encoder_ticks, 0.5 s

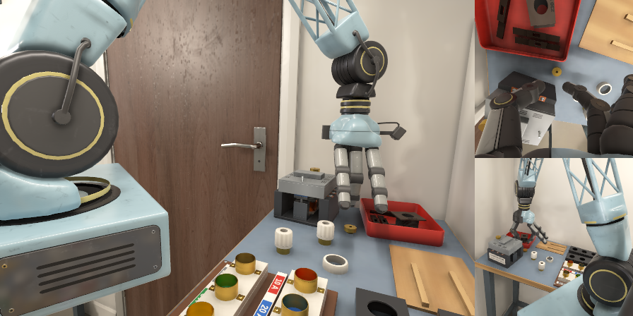R joints -17 25 -26 119 14 40 117, 604 -54 89, -3 -2 -100, -71 -70 4, 33, tips 0 -29 176, 30 124 157, 0 27 178, -30 125 157. Torso joints 480. Camera 88 -397 264, 53 83 -17, 84 -54 0
1857,2335,1753,3401,2211,2509,3380,33,0,-29,176,30,124,157,0,27,178,-30,125,157,480

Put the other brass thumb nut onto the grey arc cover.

1894,2370,1781,3420,2231,2448,3307,33,0,-29,176,30,125,157,0,27,178,-30,125,157,480
